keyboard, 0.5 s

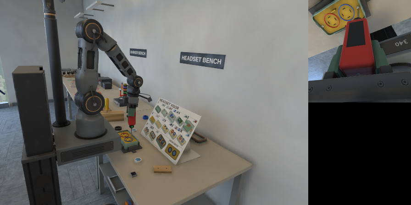R -120 369 994, -11 99 -3, 28 0 -96, 42. Base. Camera 610, 1 29 96, 100 -5 0

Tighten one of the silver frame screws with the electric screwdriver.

> f10 x10
